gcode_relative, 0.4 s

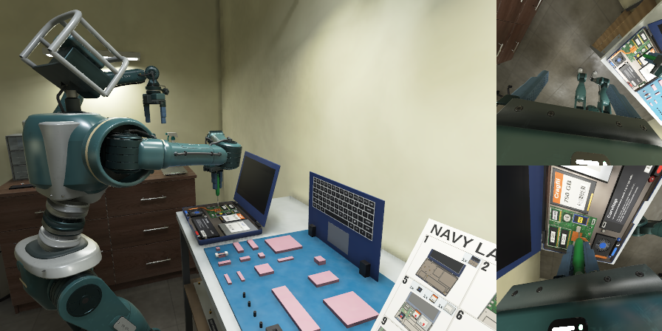R 536 -73 134, 0 0 -100, -100 4 0, 17. L 472 250 406, 0 0 -100, 0 -100 0, 110. Base. Camera -335 -930 490, 77 60 -21, 62 -79 -1

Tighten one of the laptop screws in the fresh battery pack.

T1 G91 G1 X-7.7 Y3.0 Z3.0 A0.0 B0.0 C38.5 S0.5
